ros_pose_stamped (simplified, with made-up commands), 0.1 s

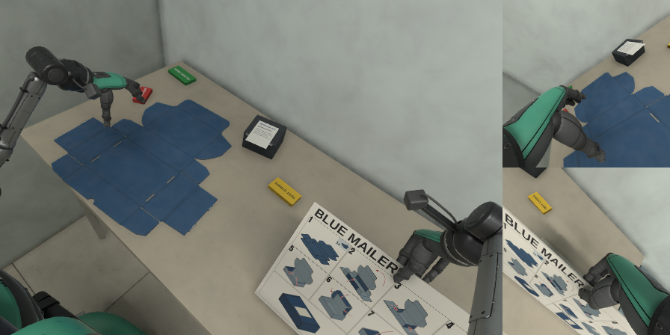R 479 -543 252, -42 8 -91, 91 -4 -42, 0, tips 15 38 124, 20 51 126, 4 50 124, -13 47 122, -28 49 109. L 562 208 216, 12 -5 -99, -98 12 -13, 96, tips 15 12 123, 21 -106 124, 4 -106 125, -13 -107 122, -28 -104 102. Base. Camera 132 -331 775, 61 21 -76, 47 -88 13
right_pose: {position: {x: 0.4789, y: -0.5432, z: 0.2516}, orientation: {x: -0.711, y: -0.669, z: 0.127, w: 0.176}}
right_gripper: {position: 0.0000}
right_thumb: {thumb_x: 0.0150, thumb_y: 0.0376, thumb_z: 0.1237}
right_index: {index_x: 0.0203, index_y: 0.0514, index_z: 0.1256}
right_middle: {middle_x: 0.0040, middle_y: 0.0504, middle_z: 0.1239}
right_ring: {ring_x: -0.0129, ring_y: 0.0472, ring_z: 0.1220}
right_little: {little_x: -0.0275, little_y: 0.0491, little_z: 0.1093}
left_pose: {position: {x: 0.5615, y: 0.2076, z: 0.2161}, orientation: {x: -0.660, y: 0.749, z: -0.059, w: 0.030}}
left_gripper: {position: 0.0960}
left_thumb: {thumb_x: 0.0150, thumb_y: 0.0120, thumb_z: 0.1231}
left_index: {index_x: 0.0211, index_y: -0.1057, index_z: 0.1242}
left_middle: {middle_x: 0.0040, middle_y: -0.1062, middle_z: 0.1253}
left_ring: {ring_x: -0.0125, ring_y: -0.1069, ring_z: 0.1215}
left_little: {little_x: -0.0281, little_y: -0.1044, little_z: 0.1022}
base: {forward: 0.0000, left: 0.0000, turn_left: 0.000}

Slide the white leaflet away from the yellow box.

right_pose: {position: {x: 0.4786, y: -0.5430, z: 0.2488}, orientation: {x: -0.711, y: -0.669, z: 0.128, w: 0.175}}
right_thumb: {thumb_x: 0.0158, thumb_y: 0.0518, thumb_z: 0.1186}
right_index: {index_x: 0.0200, index_y: 0.0416, index_z: 0.1209}
right_middle: {middle_x: 0.0041, middle_y: 0.0488, middle_z: 0.1231}
right_ring: {ring_x: -0.0116, ring_y: 0.0454, ring_z: 0.1204}
right_little: {little_x: -0.0274, little_y: 0.0491, little_z: 0.1093}
left_pose: {position: {x: 0.5614, y: 0.2075, z: 0.2163}, orientation: {x: -0.660, y: 0.749, z: -0.059, w: 0.029}}
